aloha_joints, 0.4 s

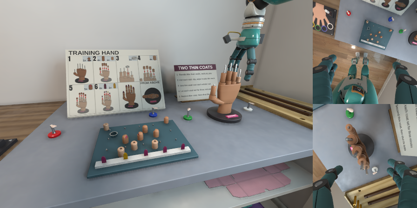R joints 80 89 -68 68 -80 84 -148, 498 -569 183, 5 -1 -100, 83 -56 5, 106, tips 0 -62 146, 12 61 147, -12 61 147. L joints 129 28 -69 69 -67 106 -15, 435 -67 406, 0 0 -100, 0 -100 0, 126, tips 0 75 145, 12 -74 147, -12 -74 147. Torso joints 459. Base. Head -28 22. Camera 189 -44 263, 82 -43 -38, -47 -88 0
[2.260, 0.483, -1.202, 1.209, -1.173, 1.843, -0.263, 1.00, 0.000, 0.075, 0.145, 0.012, -0.074, 0.147, -0.012, -0.074, 0.147, 1.393, 1.550, -1.194, 1.178, -1.402, 1.467, -2.590, 0.84, 0.000, -0.062, 0.146, 0.012, 0.061, 0.147, -0.012, 0.061, 0.147, 0.459, 0.000, 0.000, 0.000, -0.489, 0.385]

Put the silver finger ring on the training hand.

[2.259, 0.483, -1.202, 1.209, -1.174, 1.843, -0.263, 1.00, 0.000, 0.075, 0.145, 0.012, -0.074, 0.147, -0.012, -0.074, 0.147, 1.534, 1.539, -1.150, 1.284, -1.430, 1.632, -2.303, 0.63, 0.000, -0.052, 0.145, 0.012, 0.043, 0.145, -0.012, 0.042, 0.145, 0.459, 0.000, 0.000, 0.000, -0.491, 0.383]
